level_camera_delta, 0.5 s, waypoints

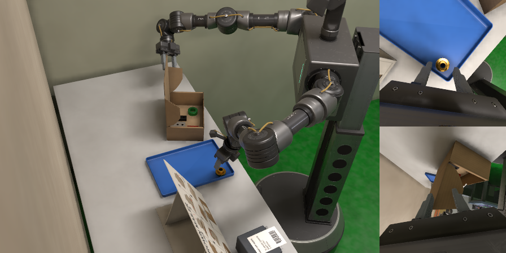R -83 1176 1692, 9 56 -82, 80 45 40, 46. L 145 1299 1203, -21 96 20, 68 0 73, 52. Base. Camera 1370, 1 68 74, 100 -1 0

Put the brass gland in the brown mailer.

R500500500 L497551503500496500500 B500500500
